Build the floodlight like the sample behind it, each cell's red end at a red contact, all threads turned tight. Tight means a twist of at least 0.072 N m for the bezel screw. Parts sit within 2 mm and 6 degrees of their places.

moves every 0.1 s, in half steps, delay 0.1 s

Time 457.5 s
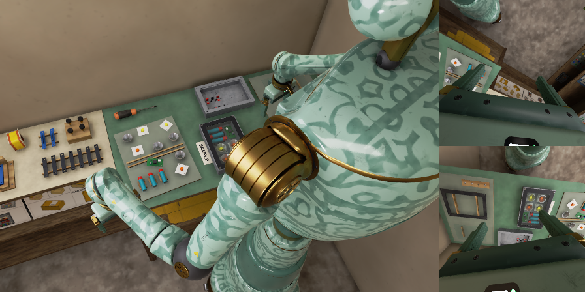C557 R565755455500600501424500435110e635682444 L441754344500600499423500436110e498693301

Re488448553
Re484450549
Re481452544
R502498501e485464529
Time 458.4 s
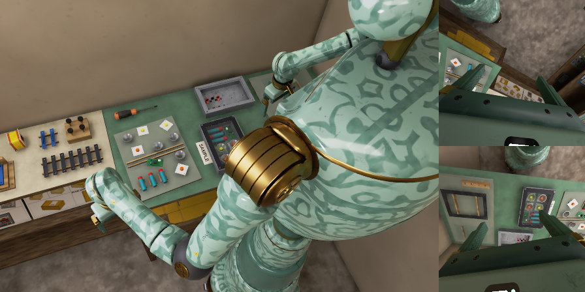C557 R565755455500600501424500435110e630667459 L441754344500600499423500436110e498693301

Le466476466
Le450460451
Le441452452
Le440448459
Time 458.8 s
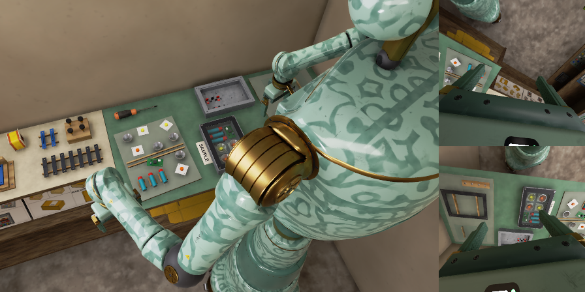C557 R565755455500600500424500435110e630667459 L441754345500600499423499436110e492688295

Le441444468
L503498500e443444474
Le445444484
Le448444490
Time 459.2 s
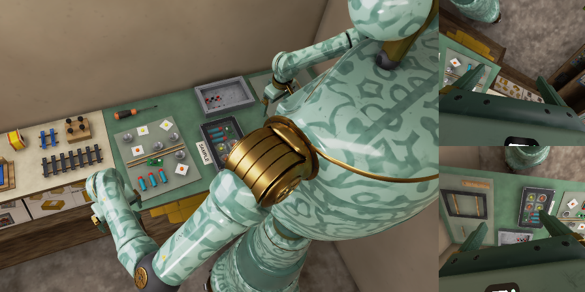C557 R565755455500600501424500435110e630667459 L441754345500600499423499436110e480677288

L500498497e452446498
Le463458500
hold
hold
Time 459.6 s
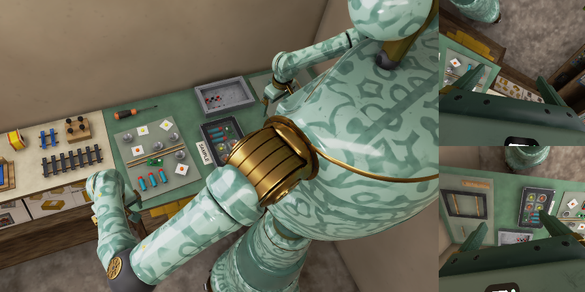C557 R565755455500600501424500435110e630667459 L441754344500600499423499436110e471667287

hold
B502503505
L500500500 B507510517
B514520534
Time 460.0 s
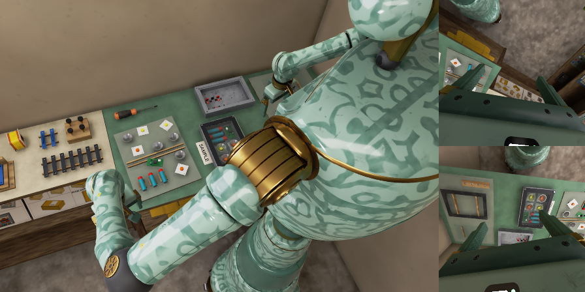C557 R564755455500600501424500435110e629667460 L441753344500600499423499436110e470666286

B519528548
B522534557
B523536560
B522533557
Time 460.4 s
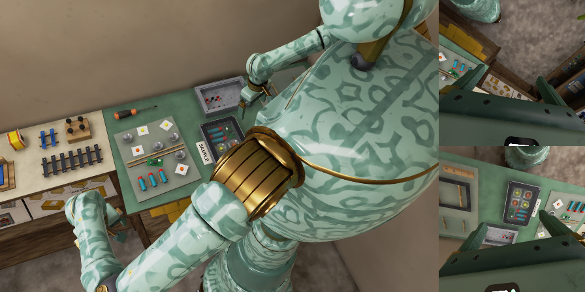C557 R539755452500600500433500426110e603667464 L431754326500600499432499427110e467666272

R507498498 B519527548
B513519534
B506510517
hold
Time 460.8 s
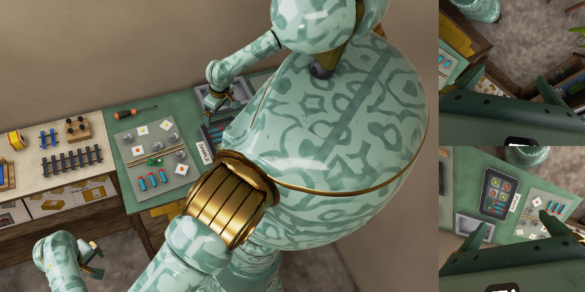C557 R511755443500600501444501417110e573667465 L421754303500600500443500418110e465666255

hold
hold
hold
hold
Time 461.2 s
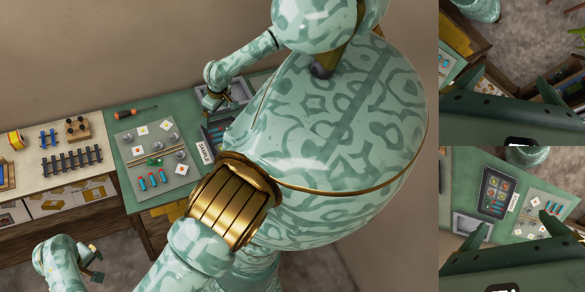C557 R511755443500600500444500417110e571667465 L422753302500600499444500417110e465666254

hold
hold
hold
hold
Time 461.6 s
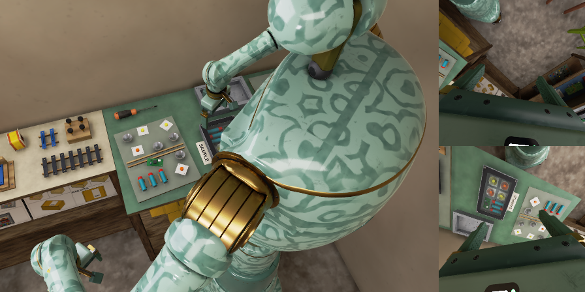C557 R510755442500600501445500417110e571667464 L421754302500600500444500417110e465666254

hold
hold
hold
hold
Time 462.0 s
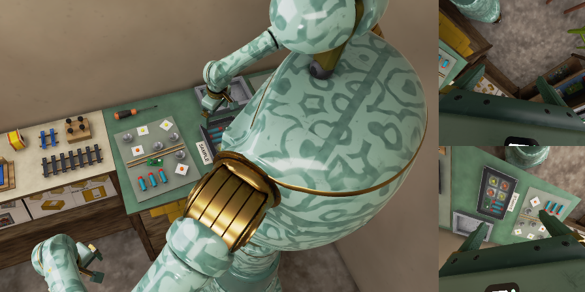C557 R510755443500600500445500417110e571667465 L422754302500600500444500417110e465666254

Re502504504 Le498502496
hold
R500498500e503508505 L500498500e498506493
Re503508505 Le498506493
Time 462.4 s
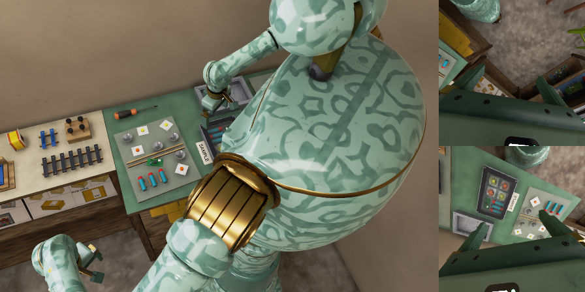C557 R510755443500600501445500417110e571667465 L422754302500600500444500417110e465667254

Re503512505 Le497508492
R501498498e503510505 L501498498e497506492
Re503512508 Le495508490
Re503512508 Le495508490
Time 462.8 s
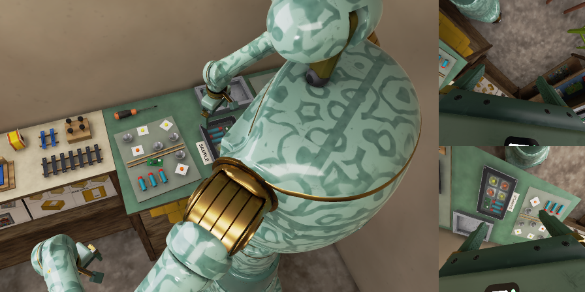C557 R510755443500600501444500417110e572669466 L422753302500600500444500417110e465668252

Re503514508 Le495510490
Re503516508 Le495510490
Re503518508 Le494512489
R500498500e502518510 Le494512489
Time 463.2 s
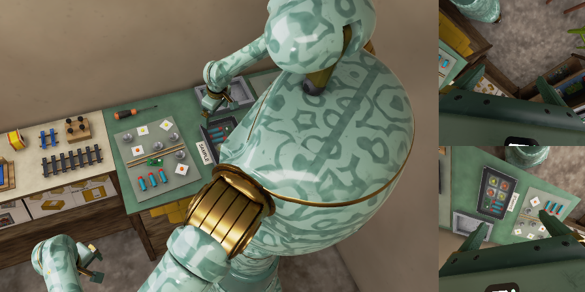C557 R510755443500600501444500417110e573672468 L422753302500600499444500417110e464670250

Re502518510 Le494512489
Re503520508 L500498500e494512489
Re503522508 Le494512489
Re502522510 Le494512489
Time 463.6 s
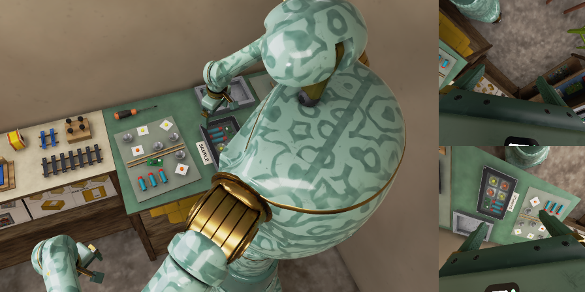C557 R510755443500600501444500417110e574676470 L422753302500600500444500417110e462673248

R500498500e502522510 Le494514489
Re502522510 Le494514489
Re502522510 Le495514490
R501500498e501522508 Le494512492
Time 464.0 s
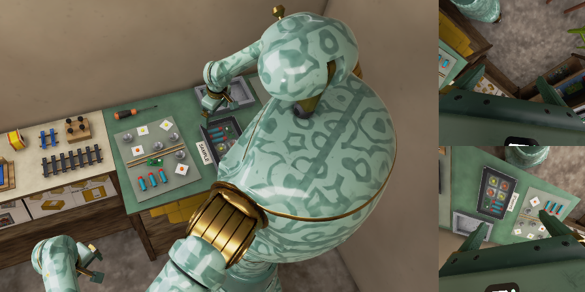C557 R510755443500600501444500417110e574681472 L422753302500600500444499417110e461675246

Re501522508 Le494512492
Re501522508 L501500498e495512493
R500498500e501520508 Le495512493
Re498520509 Le495512493
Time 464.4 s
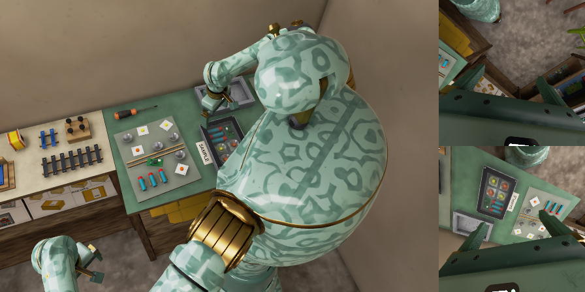C557 R510755443500600501444500417110e575686474 L422753302500600499444499417110e460678244

Re498522509 Le497514495
Re499522507 Le497512495
Re499520507 Le497510495
Re499520507 Le498512496
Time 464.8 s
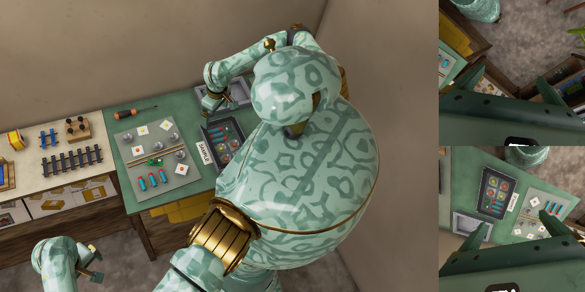C557 R510755443500600501444500417110e574690476 L422753302500600500444499417110e459680243

Re499520507 Le498512496
Re496520507 Le498512496
Re496520507 Le498512496
R500500497e496520507 Le500512497
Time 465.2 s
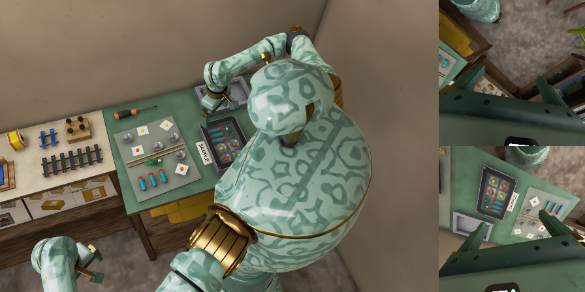C557 R510755443500600501444501417110e574694477 L422753302500600500444499417110e459683242

Re496518507 Le500512497
Re496520507 Le500512497
Re498520506 L501500498e501512498
Re498518506 Le501510498
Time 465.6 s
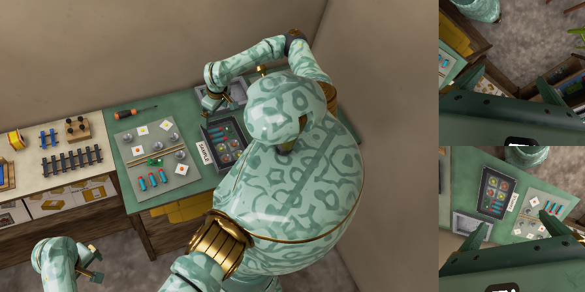C557 R510755442500600501444501417110e573698479 L422753302500600500444500417110e459685242

Re498516506 Le501510498
Re498514506 Le500510500
Re498514506 Le502510501
Re498516506 Le502510501
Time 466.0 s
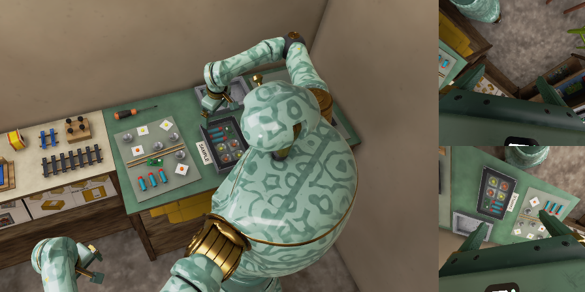C557 R510755443500600501444501417110e573702480 L422753302500600500444500417110e459687241

Re498516506 Le502510501
Re496514505 Le504510501
Re496514505 Le504510501
Re496514505 Le503508503
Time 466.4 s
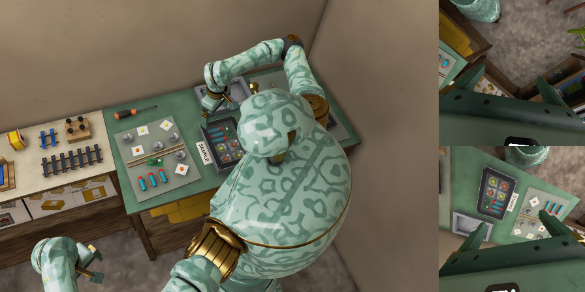C557 R510755443500600501444501417110e572705481 L422753302500600500444500417110e460689241

Re496514505 L500500500e503508503
Re496514505 Le505508504
R501502498e496516505 Le506510502
Re496516505 Le506510502
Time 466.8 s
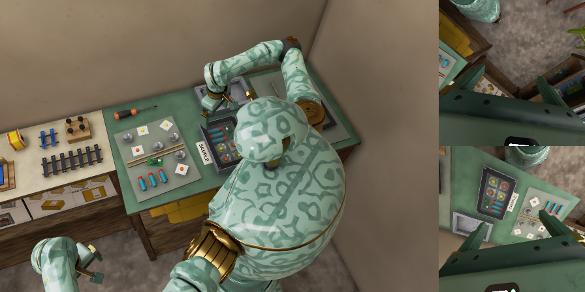C557 R510755443500600501444501417110e571708482 L422753302500600500444499417110e461690242

Re496514505 L501500498e506510502
R500500500497500500500e496512505 Le505510504
Re497510503 Le505508504
Re496508502 L500500500e503506503
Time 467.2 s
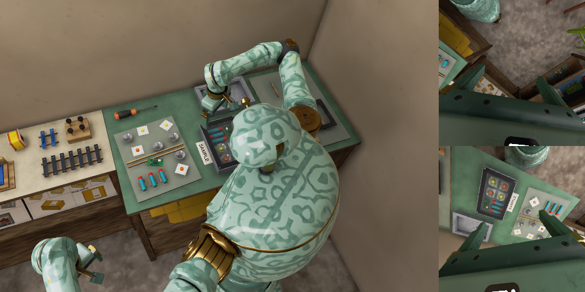C557 R510755443500600501444500417110e570711482 L422753302500600500444500417110e462692242

Re496508502 Le502504501
Re496506502 Le500504503
hold
Re497504500 L500502500e502504501
